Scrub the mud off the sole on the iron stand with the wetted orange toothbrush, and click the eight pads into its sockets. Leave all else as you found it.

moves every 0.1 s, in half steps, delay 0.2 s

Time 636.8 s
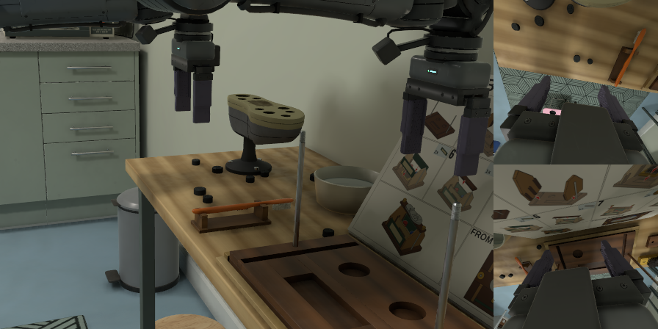C516 R564551436500600500540500408094e486493390 L478554510500600500540500408094e393509479

hold
R500496500 L500496500
R500484500e500484500 L500484500e500484500
R500470500e500468500 L500470500e500468500
R500458500e500460500 L502458501e500460500
R500450500e500460500 L500450500e502460501
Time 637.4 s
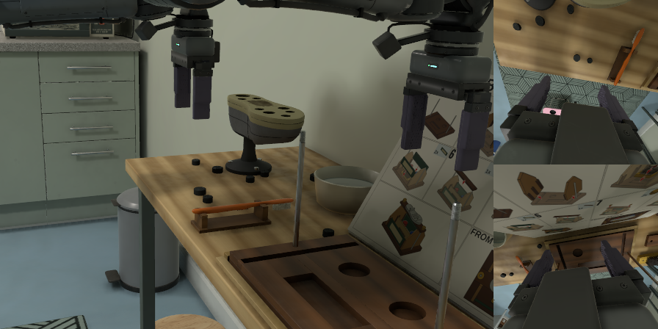C516 R564547436500600500540500408094e486489390 L478550510500600500540500408094e393506479

R500454500e500460500 L500452500e500460500
R500458500e500460500 L500458500e500460500
R500460500e500460500 L500462500e500460500
R500462500e500460500 L500462500e500460500
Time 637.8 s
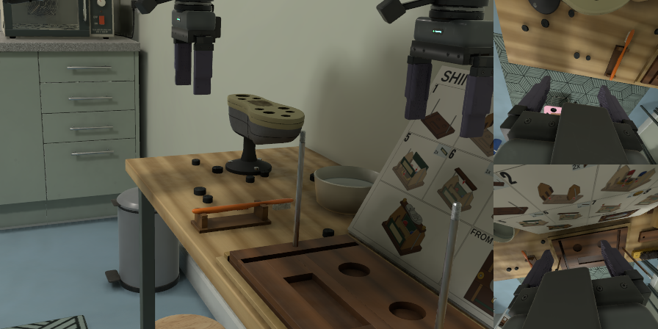C516 R564536436500600500540500408094e486480390 L478540510500600500540500408094e394497479

R500460500e500460500 L500460500e500460500
R500462500e500460500 L500460500e500460500
R500462500e500460500 L500462500e500460500
R500462500e500460500 L500464500e500460500
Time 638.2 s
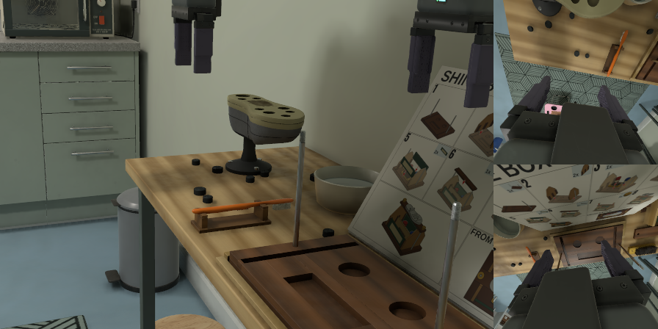C516 R564527436500600500540500408094e486471390 L478530510500600500540500408094e394488479

R500470500e500460500 L500470500e498460499
R500484500e500470500 L500484500e498470499
hold
L498500499
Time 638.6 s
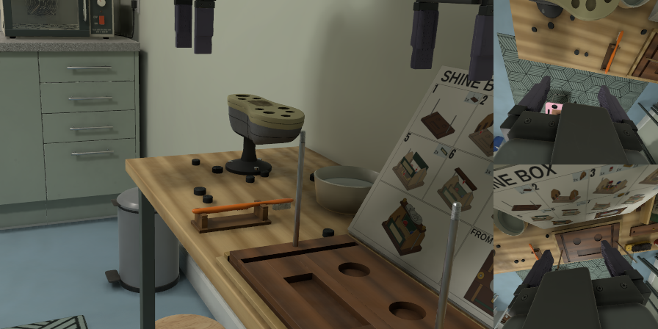C516 R564521436500600500540500408094e486463390 L478525510500600500540500408094e393480479

hold
hold
hold
R485498493 L492502490501498498460
R470498488 L480506478502496497460
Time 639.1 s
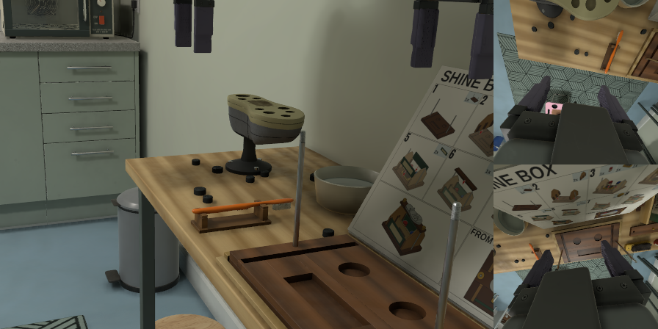C516 R564521436500600500540500408094e486463390 L478525510500600500540500408094e393480479

R446502476 L465512462504492493460
R432502470 L454516448506488490500
R414502464 L444522435507486488460
R405500460 L440524430508484486460
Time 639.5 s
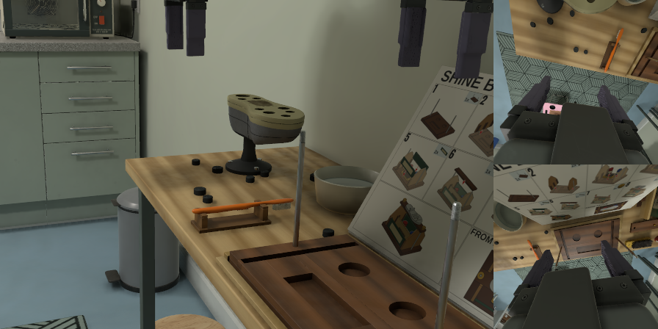C516 R553521431500600500540500408094e475470384 L471527502505600504546501411074e381479478

R401500458 L437522426508484486471
R401502458 L439522427507484485500
R405502460 L447520434506486487500
R409500460 L455516444504488490500
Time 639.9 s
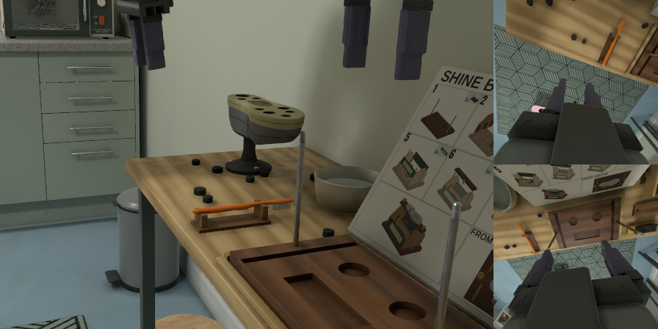C516 R535521423501600500540500408094e456478373 L459532487513599510555502416030e361471494

R409500460 L466512460503490492500
R406500458 L476510471503494495500
R411500461 L484506481502496497500
R422500466 L490504489
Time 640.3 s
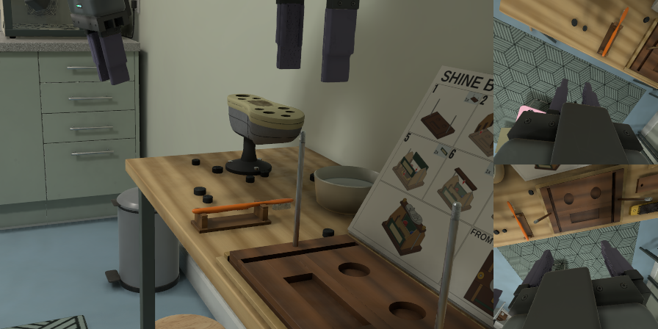C516 R514521414501600500540500408094e438479360 L450535477519597515562500422030e368465518

R439500474
R458500481
R476500490
R487500494
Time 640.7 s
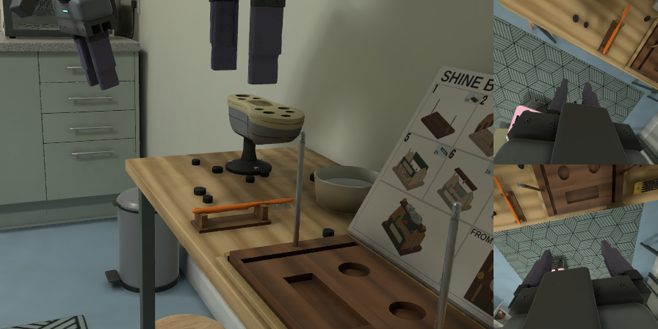C516 R497521406500600500540500408094e426477350 L447536475520597516563500422030e370464521

R492502497
hold
hold
hold
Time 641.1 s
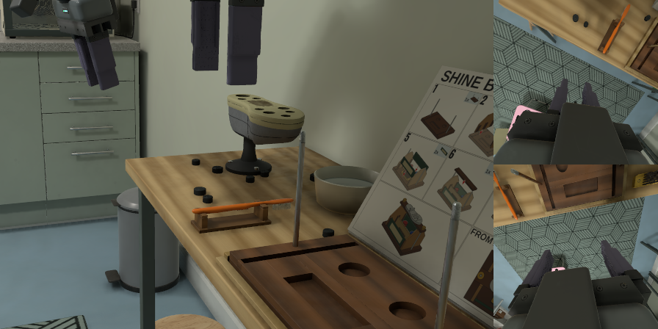C516 R495521406500600500540500408094e425476349 L448536475520597516563500422030e370464520

B506501494
B518503482
B533505467
B545507455
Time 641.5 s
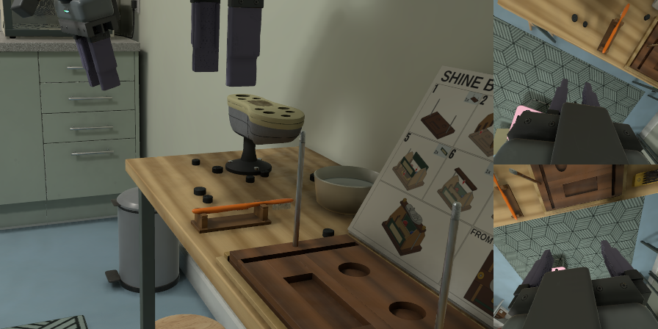C516 R497521405500600500537500407094e426476351 L451536475520597516561500421030e375464523

B553508447
B557508443
B556508444
L499500497 B551507449
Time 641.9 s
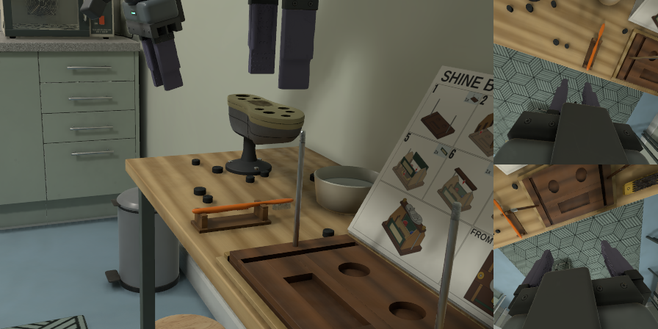C516 R514521403500600500523500403094e435476360 L480536480523597512548500412030e412464539

R498500499 B542506457
B530505469
B516503483
hold
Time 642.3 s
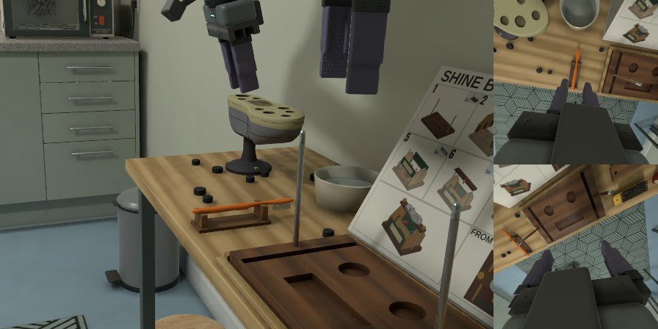C516 R529521399500600500509500400094e444476367 L505536479524597509536500407030e445464547

hold
hold
hold
hold
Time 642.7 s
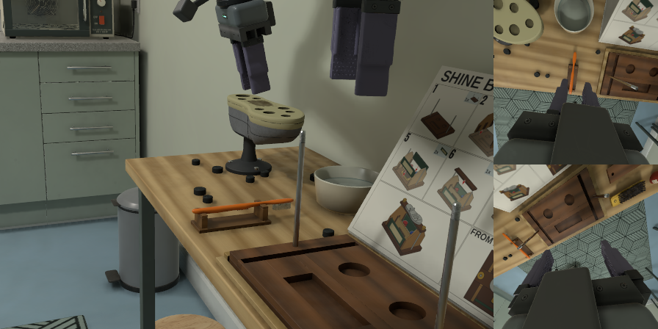C516 R529521398500600500508500400094e444476367 L505536479524597509535500406030e447464547

hold
L503512502
L509526505
L513542506500498500500
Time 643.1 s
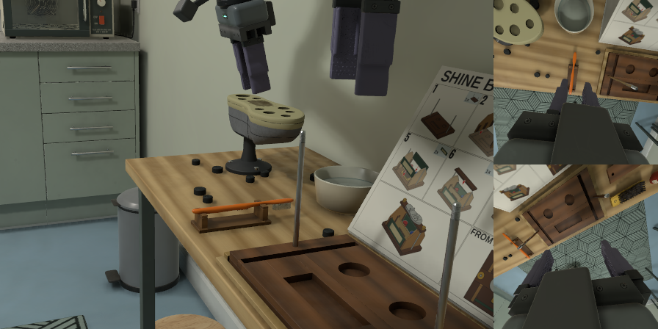C516 R529521399500600500509500400094e444476367 L506537479524597509535500406030e446464546

L518558509
L521574511500496500500
L524584515
L527586514500496500500
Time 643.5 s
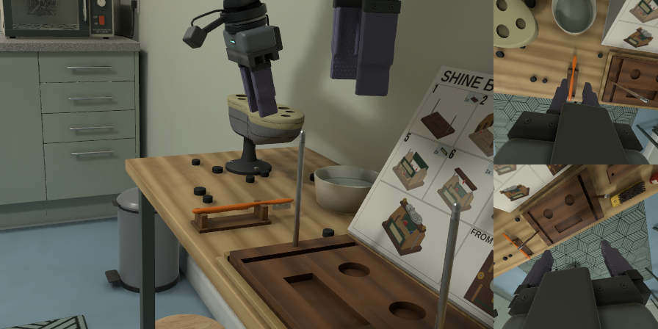C516 R529521399500600500508500400094e444476367 L510550481524597510537500407030e438469537

L527584514
L523574512498498499500e519516469
L519562512498498499500
L514544508501498498500
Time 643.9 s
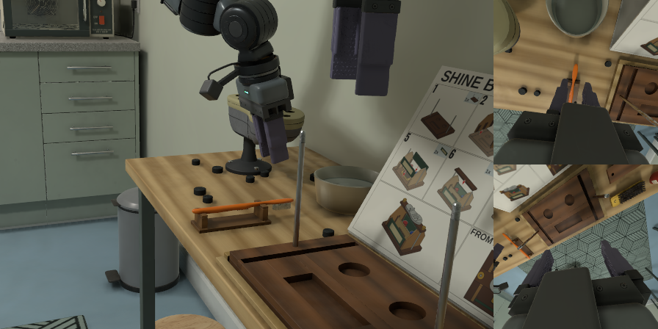C516 R529521398500600500508500400094e444476367 L516570484523597510539500408030e439473527

L508528503
L503516502
L503508502
L503504502
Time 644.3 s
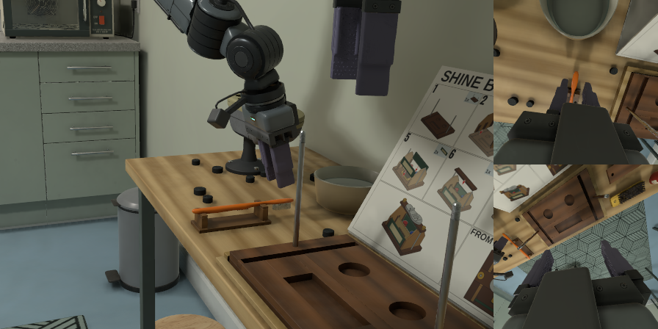C516 R529521398500600500509500400094e444476367 L518576485524597510540500408030e442475524

hold
hold
hold
hold
L498508499
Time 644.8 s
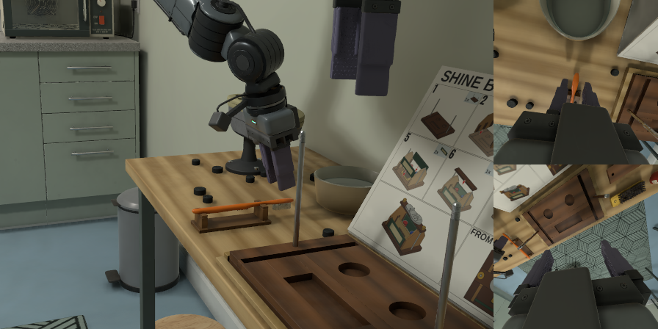C516 R529521399500600500508500400094e444476367 L518576485524597510540500408030e443475524

L498516499499498502500
L499524497
L498528499
L497526501
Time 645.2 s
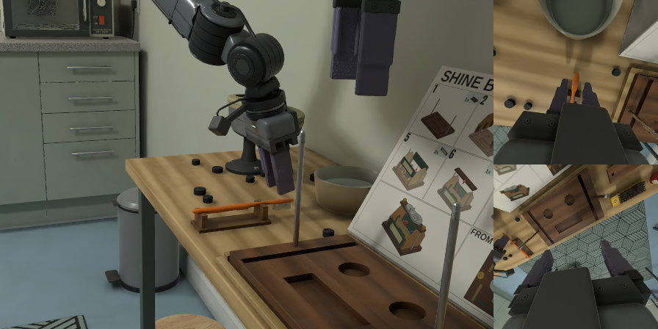C516 R529521399500600500508500400094e444476367 L518580485523597510540500409030e444475522

L498522499
L500512500
hold
hold
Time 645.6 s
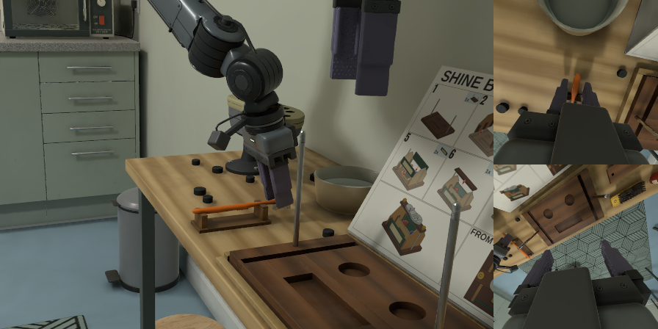C516 R529521398500600500508500400094e444476367 L517584485523597510540500409030e445476520

L500500500500500500470
hold
hold
hold
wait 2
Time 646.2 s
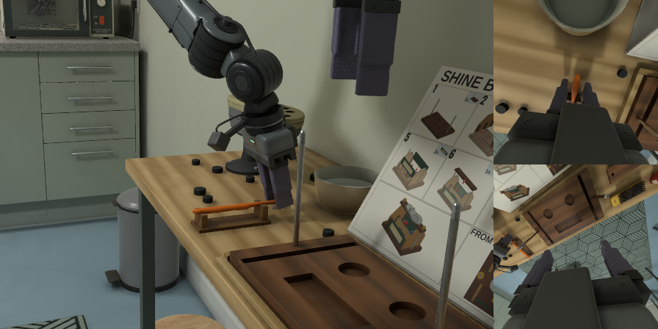C516 R529521399500600500508500400094e444476367 L517584485523597510540500409023e445476520

hold
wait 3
L500484500
L503468502
L515452509493494503500
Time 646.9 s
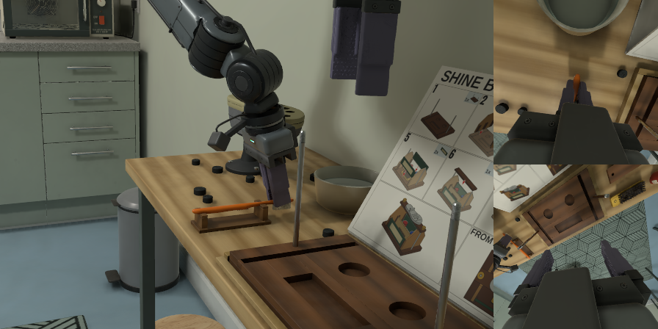C516 R529521398500600500508500400094e444476367 L517584485523597510540500409011e444476521

L528444515487488506500
L545450526481484507500
L556464532477480511500
L561480535474478512500
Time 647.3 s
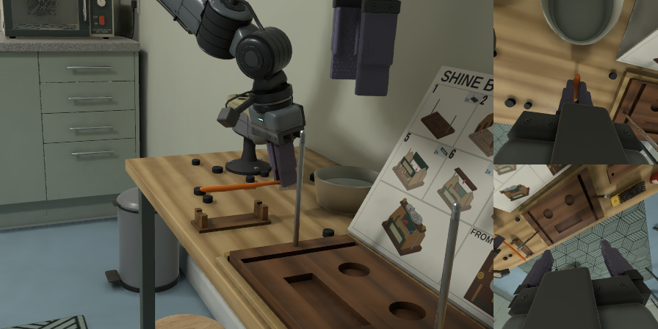C516 R529521399500600500508500400094e444476367 L522573487520598505546495411011e440475520

L556492535472478511500
L552500534472476511500e563514447
L551508532474476512500
L549510530474478512500
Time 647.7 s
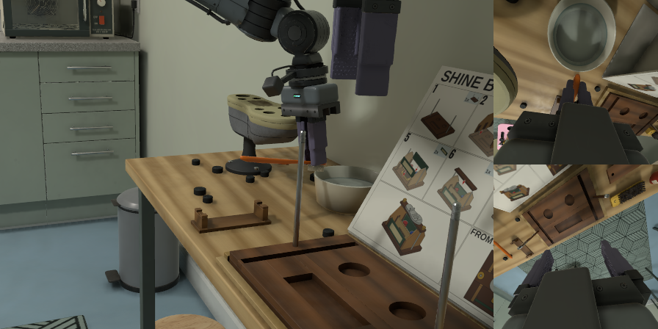C516 R529521398500600500508500400094e444476367 L535569495512598487561482423011e449479506

L543510529472480511500
L540512530470480510500
L543516526471480508500
L539522517478484505500
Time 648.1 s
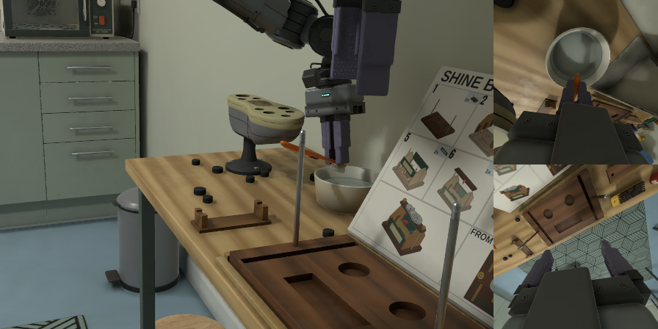C516 R529521398500600500508500400094e444476367 L545571502508594468575473439011e469478504

L529530511485488505500
L517536503491492504500
L507534500
L499526497
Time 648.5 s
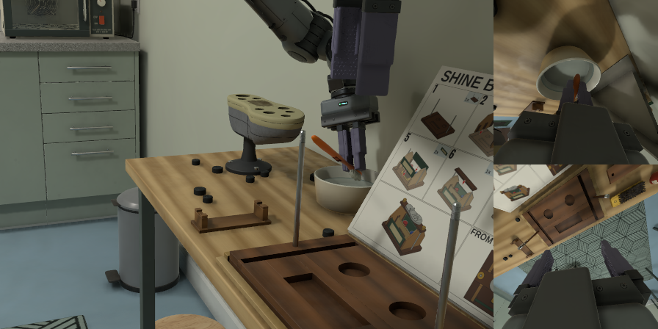C516 R529521398500600500508500400094e444476367 L553577505508588454582468453011e486473512

L498516499
L500506500
hold
hold
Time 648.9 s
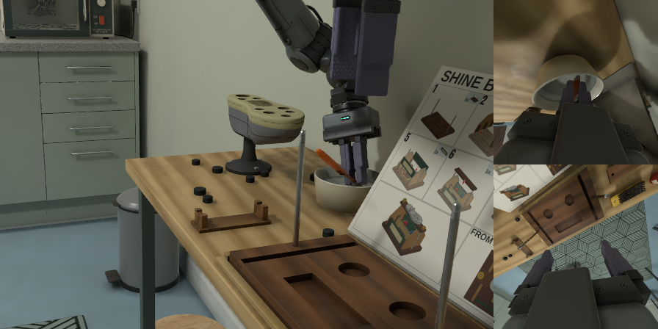C516 R529521398500600500508500400094e444476367 L553582505509588454583468454011e490471514

hold
hold
L499486502
L500468504
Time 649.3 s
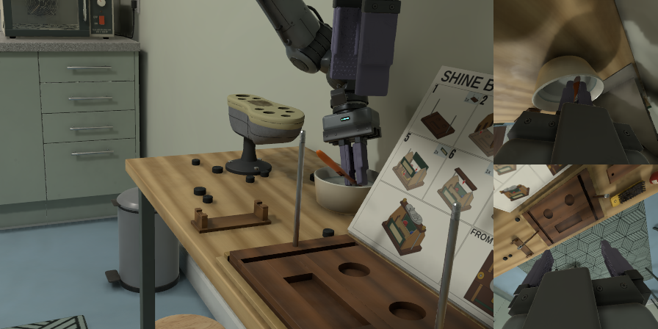C516 R529521399500600500508500400094e444476367 L553582505509588454583468454011e489471514

L494450510502502501500
L485434517504504500500
L473422525509510496500
L461416532517516496500
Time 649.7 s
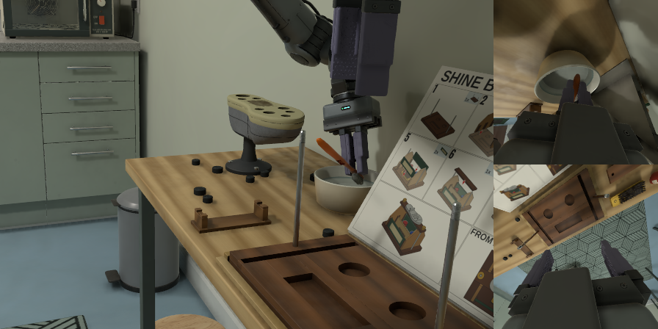C516 R529521398500600500508500400094e444476367 L552573506508589455582469452011e480475509

L450422539522520495500
L444432541525522494500
L440444543526522492500e454506453
L442454544526522492500e452504449
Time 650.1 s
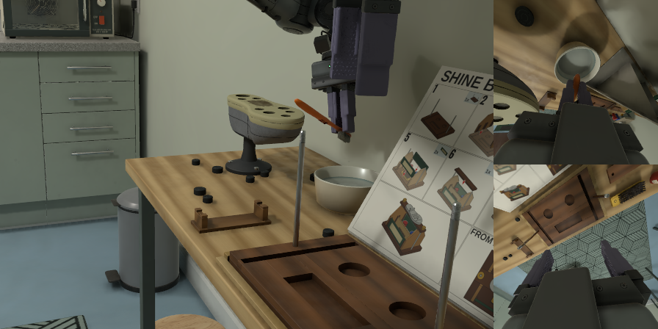C516 R529521399500600500508500400094e444476367 L543555514507594467574473438011e467479501

L441464541526522492500e436504467
L441472546527522491500e416502500
L441478546528522489500e391496539
L443482547526522488500
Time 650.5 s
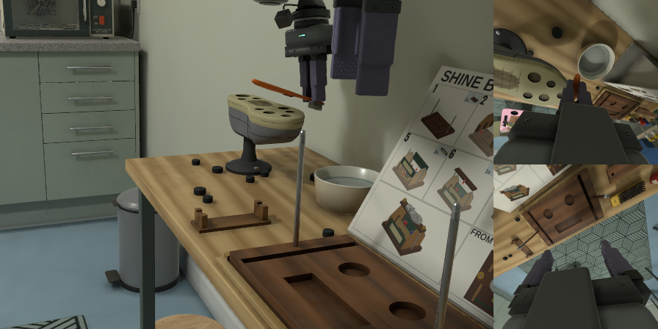C516 R529521398500600500508500400094e444476367 L528545525510599488559484421011e453479495

L446492542525520487500
L451502538522518488500
L459516529517516487500
L470526522512512488500
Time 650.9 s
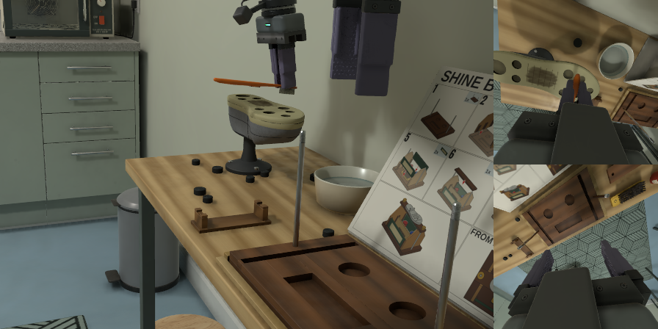C516 R529521399500600500508500400094e444476367 L517543533517598504547495412011e425473513

L482524515
L493520507504502498500
L501516503503500499500
L499514502
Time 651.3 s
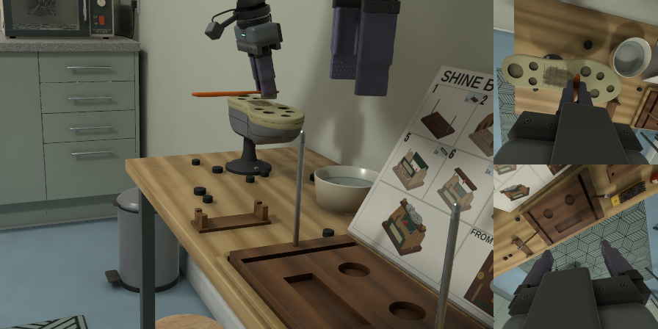C516 R529521399500600500508500400094e444476367 L512548537524597509540499408011e416466523

L500512500
L501510498
hold
hold
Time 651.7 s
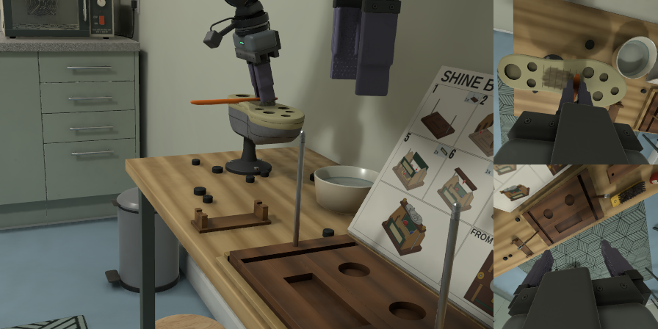C516 R529521399500600500508500400094e444476367 L512551537524597510540500408011e416466524

L496504510
L491504518
L488504528
L486504531
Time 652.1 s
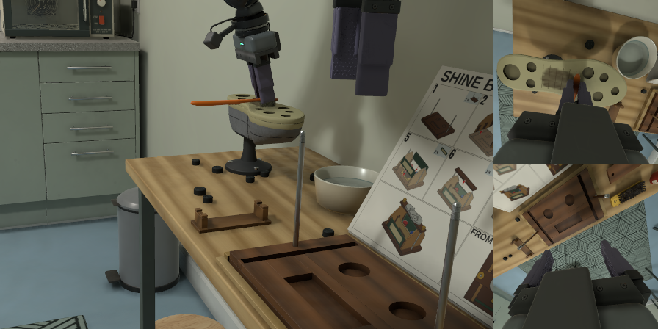C516 R529521398500600500508500400094e444476367 L511551538524597510540499408011e416466524

L486504531
L486504531
L486504531
L486504531
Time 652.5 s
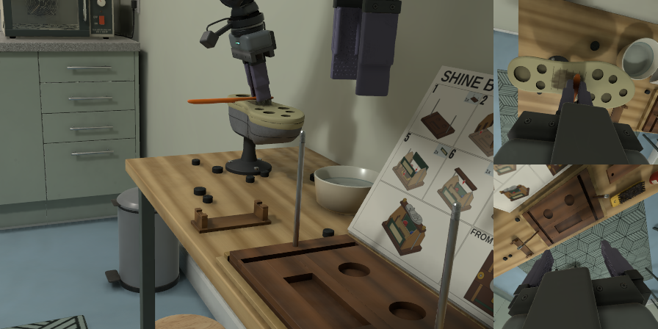C516 R529521398500600500508500400094e444476367 L509551544524597510540499408011e415465525

L487504529
L487504529
L486504531
L489504526
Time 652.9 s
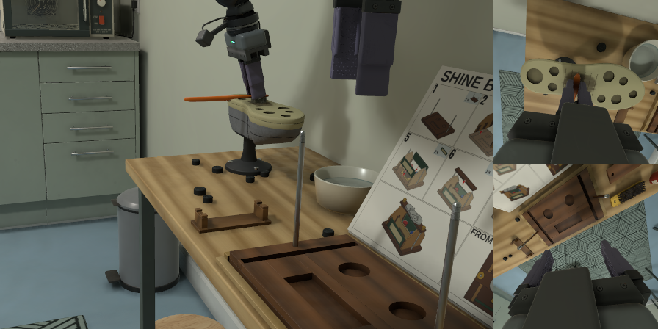C516 R529521398500600500508500400094e444476367 L507551548524597510540499408011e414464526

L495504509
L504504490
L509504477
L513504468
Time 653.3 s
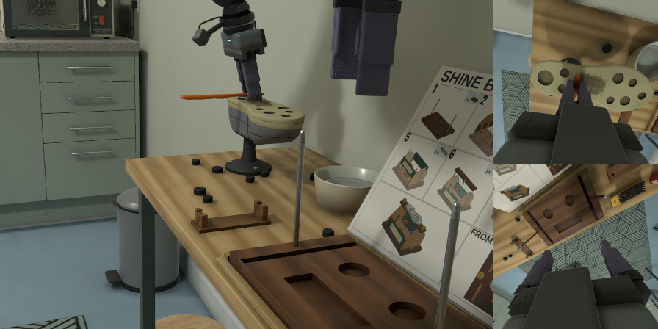C516 R529521399500600500509500400094e444476367 L505551552523597511540501409011e414464527

L513504468
L512504470
L512504470
L513504468
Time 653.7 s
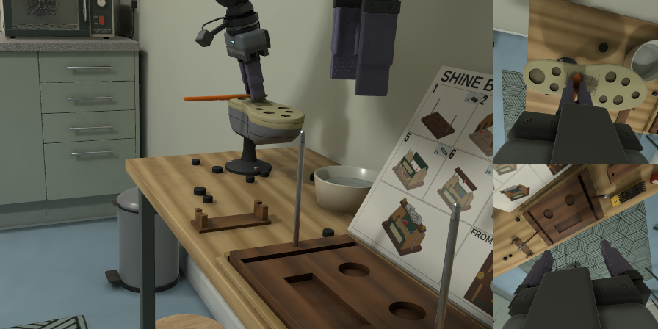C516 R529521399500600500509500400094e444476367 L508551546523597511540501409011e415465525

L512504470
L512504470
L512504470
L510504476
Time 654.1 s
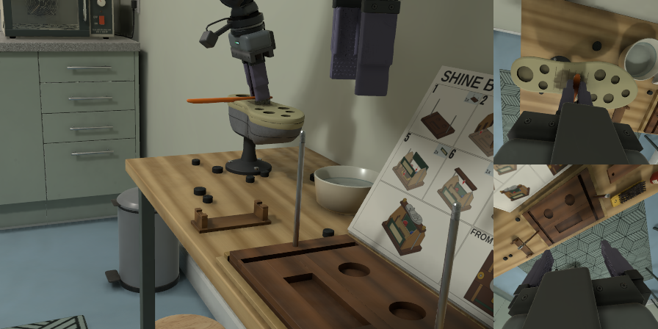C516 R529521399500600500508500400094e444476367 L510551541523597511540501408011e415466524

L503504492
L496504510
L491504523
L487504532
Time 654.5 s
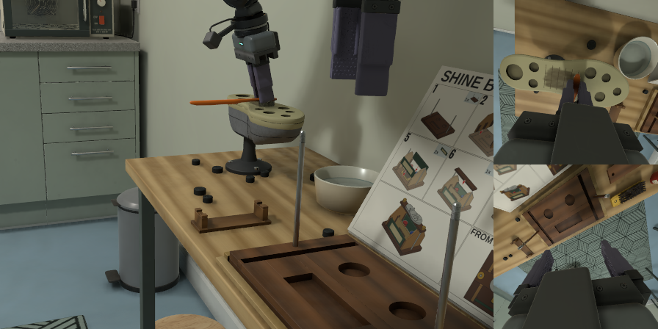C516 R529521398500600500508500400094e444476367 L511551538524597510540500408011e416466523

L486504534
L486504531
L487504532
L487504532
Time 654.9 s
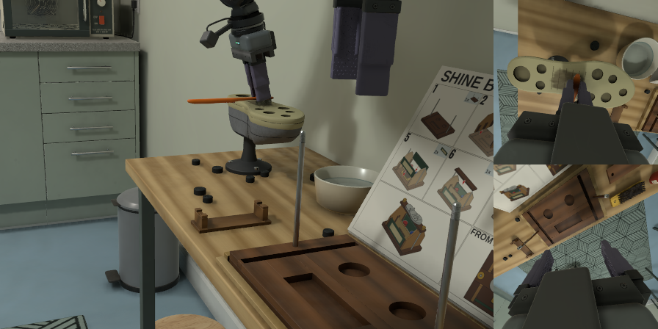C516 R529521398500600500508500400094e444476367 L509551543524597509540499408011e415465524

L486504534
L487504532
L487504529
L488504528
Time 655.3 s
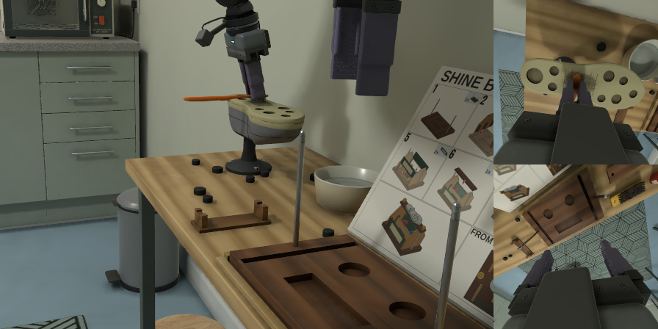C516 R529521398500600500508500400094e444476367 L507551548524597509540499408011e415464526

L495504511
L504504493
L510504480
L513504471
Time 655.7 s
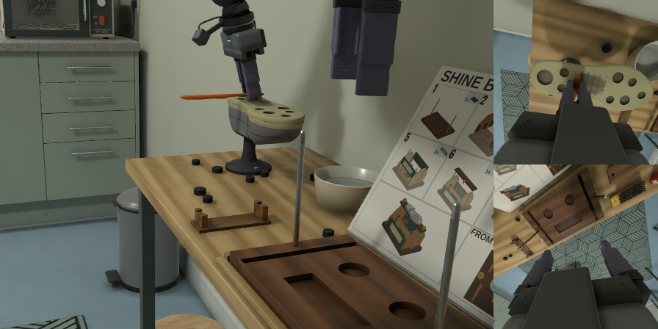C516 R529521399500600500509500400094e444476367 L505551552523597511541501409011e414464526

L514504466
L512504470
L512504472
L513504471
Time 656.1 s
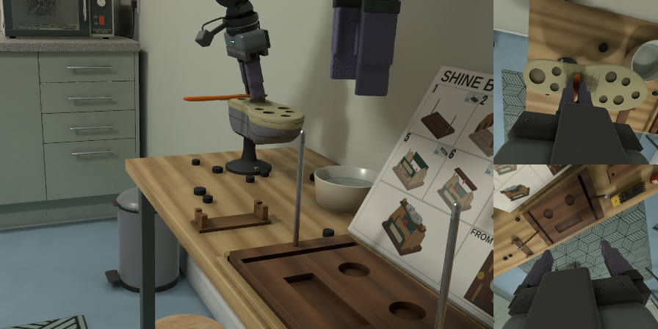C516 R529521399500600500509500400094e444476367 L507551547523597511540501409011e415465525

L513504468
L512504470
L512504470
L511504474
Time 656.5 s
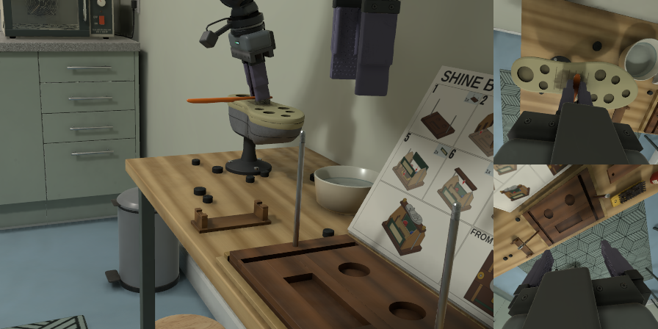C516 R529521399500600500508500400094e444476367 L510551541523597511540501409011e415466524

L505504491
L496504510
L491504523
L487504532
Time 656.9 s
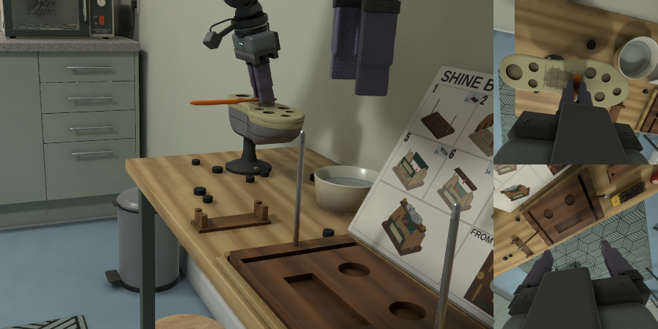C516 R529521399500600500508500400094e444476367 L511551538523597510540500408011e416466523

L485506535
L486506534
L485506535
L485506535
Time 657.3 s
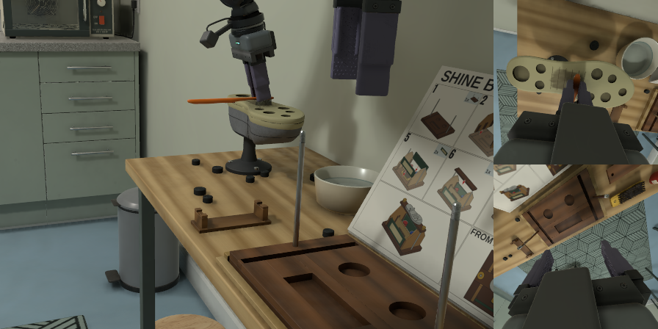C516 R529521398500600500508500400094e444476367 L509551543524597509540498408011e415466524

L485506535
L485506535e497490517
L485506535e498490518
L486506534
